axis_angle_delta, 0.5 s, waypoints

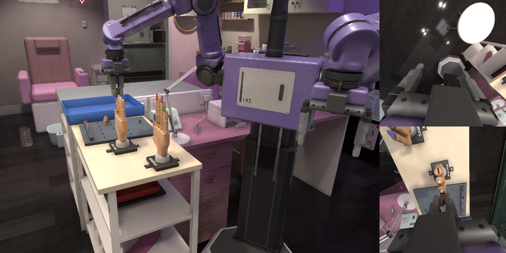R 358 -493 226, 0 -1 -100, 86 -51 1, 16. L 502 251 244, 0 0 -100, 0 -100 0, 94. Base. Camera 1115 268 475, -81 -47 -35, -51 86 2

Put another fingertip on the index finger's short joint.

right position: 0.0 -0.2 -0.8; rotation: 0.74 0.67 -0.10 0.9; gripper: 0.0
left position: 0.2 -0.3 0.0; rotation: 0.81 0.59 -0.03 0.2
base: 0.0 0.0 0.0
